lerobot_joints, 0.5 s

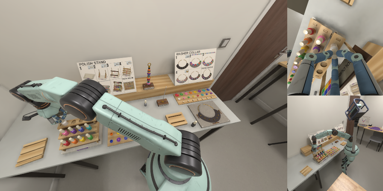R joints -29 53 49 -1 68 59, 596 345 1005, 6 7 -100, 87 -49 2, 11, tips 0 -15 146, 11 5 146, -11 6 145. Torso joints 307. Base. Head -43 49. Camera 27 157 1557, 48 -45 -75, -68 -73 0
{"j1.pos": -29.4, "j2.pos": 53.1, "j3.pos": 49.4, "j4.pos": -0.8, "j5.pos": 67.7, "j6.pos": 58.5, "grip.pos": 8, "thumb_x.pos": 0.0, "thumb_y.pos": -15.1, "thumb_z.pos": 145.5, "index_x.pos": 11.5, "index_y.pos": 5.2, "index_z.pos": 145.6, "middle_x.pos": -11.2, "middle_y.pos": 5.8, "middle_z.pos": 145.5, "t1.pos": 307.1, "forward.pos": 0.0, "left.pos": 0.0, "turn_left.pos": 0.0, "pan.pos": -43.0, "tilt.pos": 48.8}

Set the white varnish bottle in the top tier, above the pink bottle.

{"j1.pos": -29.4, "j2.pos": 52.6, "j3.pos": 49.3, "j4.pos": -0.8, "j5.pos": 68.4, "j6.pos": 58.6, "grip.pos": 0, "thumb_x.pos": 0.0, "thumb_y.pos": -4.6, "thumb_z.pos": 140.7, "index_x.pos": 5.0, "index_y.pos": -2.3, "index_z.pos": 141.0, "middle_x.pos": -4.3, "middle_y.pos": -2.0, "middle_z.pos": 140.8, "t1.pos": 307.2, "forward.pos": 0.0, "left.pos": 0.1, "turn_left.pos": 0.0, "pan.pos": -42.9, "tilt.pos": 48.8}
